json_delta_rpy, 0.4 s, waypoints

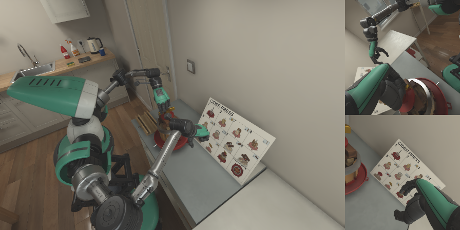R 537 -234 237, -1 0 -100, 93 36 0, 48, tips 15 15 124, 24 78 125, 6 78 125, -10 41 66, -22 39 60. L 442 22 274, -1 0 -100, 0 100 0, 0, tips 21 -44 81, 17 -50 125, 6 -43 75, -10 -40 66, -22 -39 59. Base. Camera 319 -680 831, 20 74 -64, 93 -35 -11

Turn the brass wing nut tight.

{"right": {"position": {"x": -0.8, "y": 1.7, "z": 0.9}, "rotation": {"roll": -0.1, "pitch": -0.1, "yaw": 0.0}, "thumb": {"thumb_x": 0.1, "thumb_y": -0.1, "thumb_z": 0.0}, "index": {"index_x": 0.0, "index_y": 0.2, "index_z": 0.0}, "middle": {"middle_x": 0.0, "middle_y": -0.7, "middle_z": 0.0}, "ring": {"ring_x": 0.0, "ring_y": 0.1, "ring_z": 0.2}, "little": {"little_x": 0.3, "little_y": 0.0, "little_z": 0.0}}, "left": {"position": {"x": -1.7, "y": 15.4, "z": -1.4}, "rotation": {"roll": 0.2, "pitch": 0.2, "yaw": 0.0}, "thumb": {"thumb_x": 0.5, "thumb_y": -0.8, "thumb_z": 0.8}, "index": {"index_x": 2.5, "index_y": 13.0, "index_z": -5.1}, "middle": {"middle_x": 0.7, "middle_y": -0.1, "middle_z": -0.2}, "ring": {"ring_x": -0.1, "ring_y": 0.5, "ring_z": 0.8}, "little": {"little_x": 0.0, "little_y": 0.0, "little_z": -0.1}}, "base": {"forward": 0.0, "left": 0.1, "turn_left": 0.0}}
